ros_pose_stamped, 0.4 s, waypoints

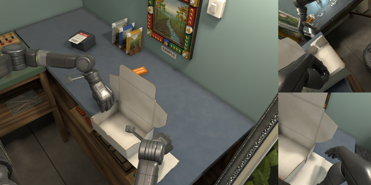R 506 -195 97, -5 29 -96, 98 18 0, 96, tips 15 -12 123, 21 106 124, 5 106 126, -13 107 121, -28 104 102. L 474 108 91, 0 1 -100, -7 100 1, 0, tips 15 -43 122, 21 -52 125, 4 -49 124, -13 -50 122, -28 -52 110. Base. Camera 131 -576 928, 45 55 -70, 78 -63 0
right_pose: {position: {x: 0.5065, y: -0.1946, z: 0.0971}, orientation: {x: -0.633, y: -0.760, z: -0.096, w: 0.114}}
right_gripper: {position: 0.0960}
right_thumb: {thumb_x: 0.0153, thumb_y: -0.0125, thumb_z: 0.1229}
right_index: {index_x: 0.0213, index_y: 0.1061, index_z: 0.1240}
right_middle: {middle_x: 0.0046, middle_y: 0.1064, middle_z: 0.1258}
right_ring: {ring_x: -0.0126, ring_y: 0.1068, ring_z: 0.1213}
right_little: {little_x: -0.0277, little_y: 0.1043, little_z: 0.1022}
left_pose: {position: {x: 0.4737, y: 0.1079, z: 0.0905}, orientation: {x: -0.033, y: 0.999, z: 0.003, w: 0.001}}
left_gripper: {position: 0.0000}
left_thumb: {thumb_x: 0.0152, thumb_y: -0.0434, thumb_z: 0.1223}
left_index: {index_x: 0.0210, index_y: -0.0516, index_z: 0.1248}
left_middle: {middle_x: 0.0039, middle_y: -0.0491, middle_z: 0.1235}
left_ring: {ring_x: -0.0126, ring_y: -0.0504, ring_z: 0.1219}
left_little: {little_x: -0.0275, little_y: -0.0524, little_z: 0.1097}
base: {forward: 0.0000, left: 0.0000, turn_left: 0.000}

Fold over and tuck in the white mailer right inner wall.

right_pose: {position: {x: 0.5506, y: -0.2439, z: 0.0582}, orientation: {x: -0.532, y: -0.845, z: 0.041, w: 0.034}}
right_thumb: {thumb_x: 0.0154, thumb_y: -0.0119, thumb_z: 0.1233}
right_index: {index_x: 0.0206, index_y: 0.1071, index_z: 0.1236}
right_middle: {middle_x: 0.0045, middle_y: 0.1066, middle_z: 0.1258}
right_ring: {ring_x: -0.0125, ring_y: 0.1066, ring_z: 0.1211}
right_little: {little_x: -0.0277, little_y: 0.1045, little_z: 0.1021}
left_pose: {position: {x: 0.4733, y: 0.1071, z: 0.0851}, orientation: {x: -0.032, y: 0.999, z: 0.001, w: -0.001}}
left_thumb: {thumb_x: 0.0181, thumb_y: -0.0626, thumb_z: 0.1143}
left_index: {index_x: 0.0199, index_y: -0.0396, index_z: 0.1198}
left_middle: {middle_x: 0.0049, middle_y: -0.0461, middle_z: 0.1225}
left_ring: {ring_x: -0.0126, ring_y: -0.0474, ring_z: 0.1219}
left_little: {little_x: -0.0275, little_y: -0.0494, little_z: 0.1087}
base: {forward: -0.0001, left: 0.0002, turn_left: 0.000}
